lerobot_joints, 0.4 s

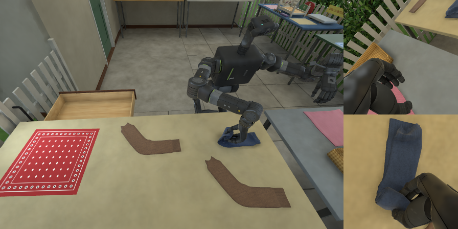R joints 111 35 -94 79 95 -97 -13, 540 -235 182, -37 -57 -74, 41 61 -67, 10, tips 15 33 125, 21 59 125, 4 57 125, -12 53 122, -27 55 109. L joints 64 67 -11 117 86 -99 13, 447 332 294, 0 0 -100, -90 43 0, 40, tips 15 -20 124, 21 -74 125, 4 -74 125, -12 -75 122, -28 -76 109. Torso joints 153. Base. Camera 1008 -661 902, -68 14 -72, 18 98 2
{"right_j1.pos": 111.0, "right_j2.pos": 34.9, "right_j3.pos": -94.3, "right_j4.pos": 79.0, "right_j5.pos": 95.4, "right_j6.pos": -97.3, "right_j7.pos": -12.7, "right_grip.pos": 10, "right_thumb_x.pos": 15.4, "right_thumb_y.pos": 33.0, "right_thumb_z.pos": 124.7, "right_index_x.pos": 20.7, "right_index_y.pos": 59.1, "right_index_z.pos": 125.1, "right_middle_x.pos": 3.8, "right_middle_y.pos": 56.6, "right_middle_z.pos": 125.1, "right_ring_x.pos": -12.1, "right_ring_y.pos": 53.1, "right_ring_z.pos": 122.1, "right_little_x.pos": -27.2, "right_little_y.pos": 54.5, "right_little_z.pos": 109.4, "left_j1.pos": 64.4, "left_j2.pos": 66.7, "left_j3.pos": -11.5, "left_j4.pos": 117.5, "left_j5.pos": 86.1, "left_j6.pos": -98.6, "left_j7.pos": 13.1, "left_grip.pos": 41, "left_thumb_x.pos": 15.3, "left_thumb_y.pos": -19.8, "left_thumb_z.pos": 124.5, "left_index_x.pos": 20.8, "left_index_y.pos": -74.3, "left_index_z.pos": 125.2, "left_middle_x.pos": 4.0, "left_middle_y.pos": -74.4, "left_middle_z.pos": 125.4, "left_ring_x.pos": -12.3, "left_ring_y.pos": -75.1, "left_ring_z.pos": 121.7, "left_little_x.pos": -27.7, "left_little_y.pos": -76.2, "left_little_z.pos": 109.4, "t1.pos": 152.6, "forward.pos": 0.0, "left.pos": 0.0, "turn_left.pos": 0.0}

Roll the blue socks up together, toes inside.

{"right_j1.pos": 110.2, "right_j2.pos": 22.0, "right_j3.pos": -100.8, "right_j4.pos": 67.8, "right_j5.pos": 92.5, "right_j6.pos": -103.5, "right_j7.pos": -23.3, "right_grip.pos": 7, "right_thumb_x.pos": 15.5, "right_thumb_y.pos": 35.1, "right_thumb_z.pos": 123.6, "right_index_x.pos": 20.7, "right_index_y.pos": 58.5, "right_index_z.pos": 125.0, "right_middle_x.pos": 4.0, "right_middle_y.pos": 56.2, "right_middle_z.pos": 124.4, "right_ring_x.pos": -12.0, "right_ring_y.pos": 52.8, "right_ring_z.pos": 122.0, "right_little_x.pos": -27.1, "right_little_y.pos": 54.5, "right_little_z.pos": 109.4, "left_j1.pos": 64.2, "left_j2.pos": 66.8, "left_j3.pos": -11.4, "left_j4.pos": 117.5, "left_j5.pos": 86.1, "left_j6.pos": -98.5, "left_j7.pos": 13.1, "left_grip.pos": 41, "left_thumb_x.pos": 15.2, "left_thumb_y.pos": -19.9, "left_thumb_z.pos": 124.5, "left_index_x.pos": 21.0, "left_index_y.pos": -74.6, "left_index_z.pos": 125.4, "left_middle_x.pos": 4.0, "left_middle_y.pos": -74.4, "left_middle_z.pos": 125.4, "left_ring_x.pos": -12.3, "left_ring_y.pos": -75.1, "left_ring_z.pos": 121.7, "left_little_x.pos": -27.7, "left_little_y.pos": -76.3, "left_little_z.pos": 109.4, "t1.pos": 153.2, "forward.pos": 0.0, "left.pos": 0.0, "turn_left.pos": 0.0}
